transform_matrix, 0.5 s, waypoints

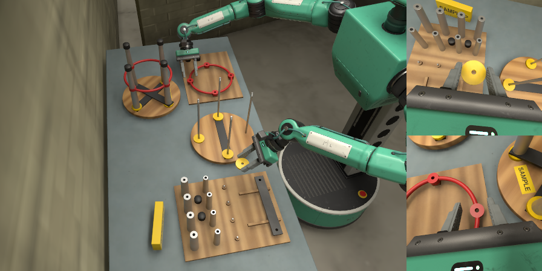R 699 -430 57, 8 70 -71, 99 -12 -1, 49. L 688 208 190, 70 -11 -71, -15 -99 0, 46. Base. Camera 1021 787 1172, -19 -59 -79, -95 30 0
right matrix: 0.090 0.993 0.081 0.699 0.703 -0.121 0.701 -0.430 0.706 -0.006 -0.708 0.057; gripper: 0.049
left matrix: 0.699 -0.151 0.699 0.688 -0.107 -0.989 -0.107 0.208 0.707 0.000 -0.708 0.190; gripper: 0.046
base: 0.000 0.000 0.000

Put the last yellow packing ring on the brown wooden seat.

right matrix: 0.090 0.993 0.081 0.698 0.703 -0.121 0.701 -0.430 0.706 -0.006 -0.708 0.057
left matrix: 0.678 -0.295 0.673 0.625 -0.211 -0.955 -0.207 0.056 0.704 -0.002 -0.710 0.276; gripper: 0.036
